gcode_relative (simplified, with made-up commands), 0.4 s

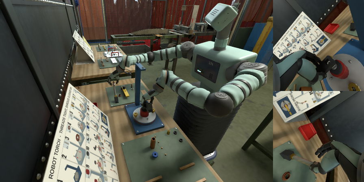R 667 -275 147, 0 -26 -97, 100 2 0, 30, tips 13 18 104, 20 60 105, 5 61 105. L 522 32 137, 0 -1 -100, -100 -5 0, 25, tips 12 -21 104, 20 -58 105, 5 -58 105. Base. Camera 781 569 624, -28 -79 -55, -95 32 1

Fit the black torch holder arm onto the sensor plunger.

T2 G91 G1 X-0.1 Y0.2 Z-11.7 A0.0 B0.0 C0.0 S10.1
